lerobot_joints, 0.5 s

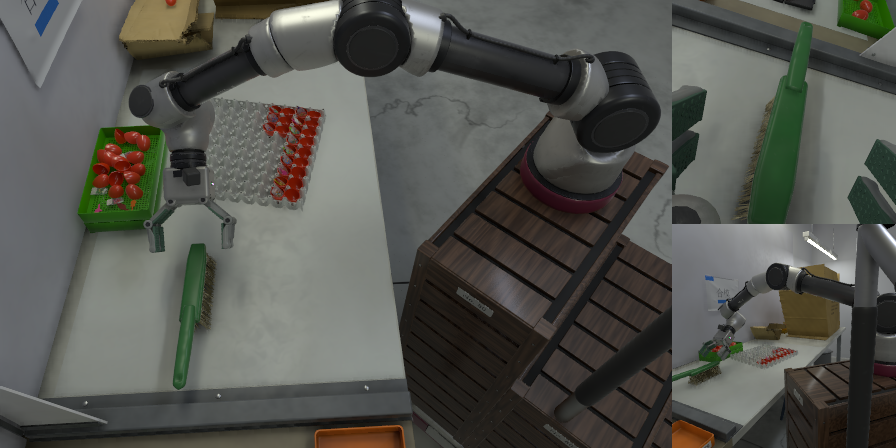R joints -42 65 54 57 77 64, 681 515 99, -59 57 -57, 70 71 -1, 112. Camera 157 719 873, 39 -44 -81, -75 -67 0
{"j1.pos": -41.8, "j2.pos": 65.4, "j3.pos": 53.7, "j4.pos": 57.3, "j5.pos": 76.6, "j6.pos": 64.0, "grip.pos": 100}

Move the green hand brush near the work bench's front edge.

{"j1.pos": -43.5, "j2.pos": 69.8, "j3.pos": 51.6, "j4.pos": 59.0, "j5.pos": 74.1, "j6.pos": 62.2, "grip.pos": 58}
